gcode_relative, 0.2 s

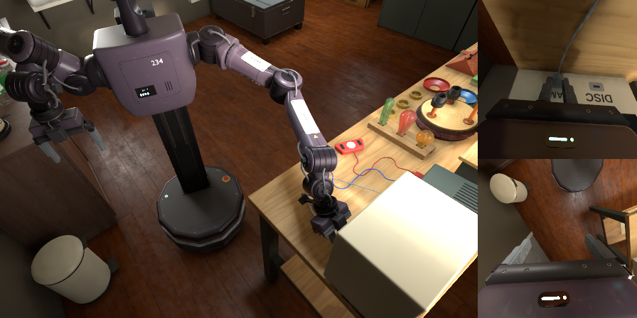R 380 -228 361, 0 0 -100, 0 100 0, 110. L 726 410 48, 51 20 -84, -36 93 0, 20. Base. Camera 1030 89 891, -65 12 -75, 28 95 -10

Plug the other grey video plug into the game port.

T2 G91 G1 X-1.8 Y-0.9 Z-0.1 A0.0 B0.0 C0.0 S0.0
